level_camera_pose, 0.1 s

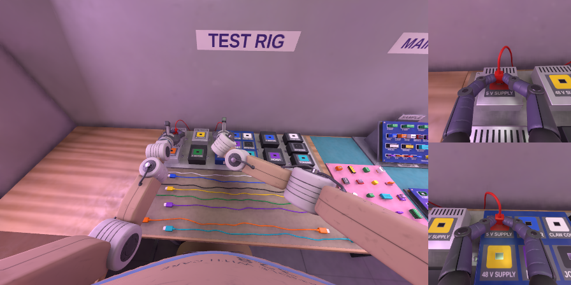R 48 503 520, 6 54 84, 100 1 -8, 8, tips 0 -13 145, 0 12 145. L -194 505 529, 2 42 91, 100 1 -3, 8, tips 0 12 145, 0 -13 146. Base. Head 0 48. Camera 1378, 0 74 67, 100 0 0
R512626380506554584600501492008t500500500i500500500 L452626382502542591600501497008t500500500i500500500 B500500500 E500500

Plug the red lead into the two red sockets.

R512627380507550586600500492000t500537473i500450454 L452628382503538592600501497000t500463474i500552453
